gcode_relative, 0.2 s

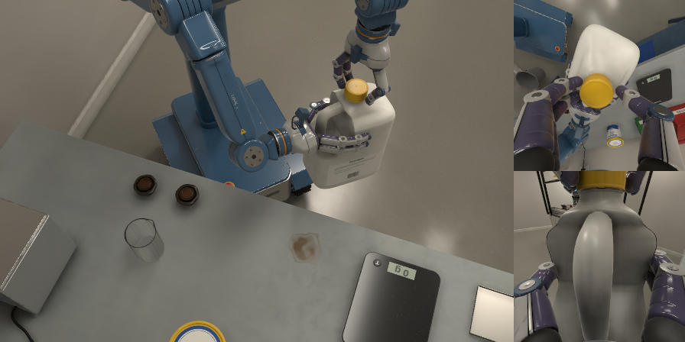R 621 103 1088, 0 99 -12, 99 1 11, 110, tips 0 -62 146, 12 66 148, -12 65 147. L 620 121 1185, 4 -7 -100, 96 28 2, 47, tips 0 32 145, 12 -32 147, -12 -33 147. Camera 1166 -308 2036, -47 17 -87, 41 91 -5

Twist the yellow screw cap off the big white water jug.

T1 G91 G1 X0.0 Y0.0 Z0.0 A0.0 B0.0 C0.0 S95.5
T2 G91 G1 X0.0 Y0.0 Z0.0 A0.0 B0.0 C0.0 S41.1
T2 M100 (thumb) 0.0 -3.2 0.0
T2 M100 (index) 0.0 2.9 0.0
T2 M100 (middle) 0.0 -4.9 0.0
